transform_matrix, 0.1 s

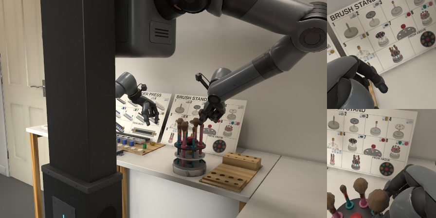R 413 -66 1017, -13 51 -85, 99 0 -15, 1, tips 16 34 123, 24 57 125, 6 45 63, -13 42 57. L 417 209 975, 0 -26 -97, -99 -10 2, 20, tips 17 -21 123, 26 -71 124, 6 -44 75, -13 -40 67. Base. Camera -528 -605 1250, 77 61 -17, 62 -78 1
right matrix: 0.079 0.988 -0.132 0.413 0.861 -0.001 0.509 -0.066 0.503 -0.153 -0.851 1.017; gripper: 0.001; thumb: 0.016 0.034 0.123; index: 0.024 0.057 0.125; middle: 0.006 0.045 0.063; ring: -0.013 0.042 0.057
left matrix: 0.103 -0.995 0.003 0.417 -0.961 -0.100 -0.258 0.209 0.257 0.024 -0.966 0.975; gripper: 0.020; thumb: 0.017 -0.021 0.123; index: 0.026 -0.071 0.124; middle: 0.006 -0.044 0.075; ring: -0.013 -0.040 0.067
base: 0.000 0.000 0.000

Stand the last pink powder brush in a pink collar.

right matrix: 0.078 0.988 -0.130 0.413 0.861 -0.001 0.509 -0.067 0.503 -0.152 -0.851 0.997; gripper: 0.000; thumb: 0.017 0.042 0.121; index: 0.023 0.048 0.122; ring: -0.013 0.041 0.057
left matrix: 0.103 -0.995 0.003 0.417 -0.961 -0.100 -0.259 0.209 0.258 0.024 -0.966 0.975; thumb: 0.017 -0.020 0.123; index: 0.025 -0.070 0.124; middle: 0.006 -0.044 0.074
